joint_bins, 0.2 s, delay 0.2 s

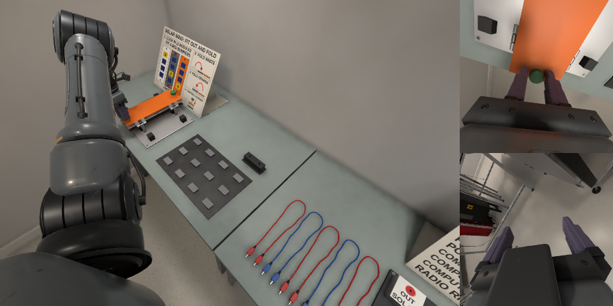R joints -55 56 -92 135 -72 -93 13, -417 -257 949, -78 -20 -59, 15 86 -49, 94. L joints -8 111 -110 62 39 45 -34, -36 854 875, 0 0 -100, 56 -83 0, 33. Torso joints 335. Base. Head 72 52. Camera 184 72 1462, 20 59 -78, 95 -32 0

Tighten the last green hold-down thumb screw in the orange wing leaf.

128 128 128 128 128 128 127 255 147 133 131 133 96 132 187 91 128 128 128 128 128 128
